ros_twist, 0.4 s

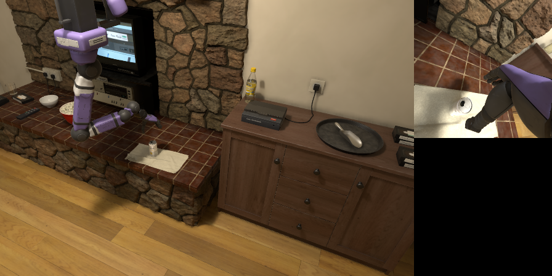R 296 -111 217, 0 0 -100, 93 -36 0, 93, tips 15 -10 122, 21 103 119, 4 105 123, -12 106 120, -28 101 98. Base. Camera -982 -1120 1241, 75 35 -56, 44 -90 3

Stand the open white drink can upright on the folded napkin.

finished: true
